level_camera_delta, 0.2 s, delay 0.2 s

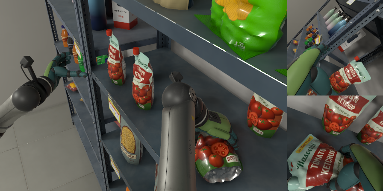R 169 541 529, -1 99 16, 99 -1 14, 54, tips 16 11 124, 20 83 125, 4 77 127, -13 94 122, -28 104 102. L -222 444 799, 86 5 51, 51 -2 -86, 96, tips 15 36 106, 21 -130 107, 4 -130 108, -12 -131 104, -30 -124 85. Camera 1800, -1 59 81, 100 2 0

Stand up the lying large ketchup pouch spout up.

R494472498526519502480t501528495i500487499m501486496r500498500l500502499 L500500500t500500500i500501501m500500501r500500500l500498499
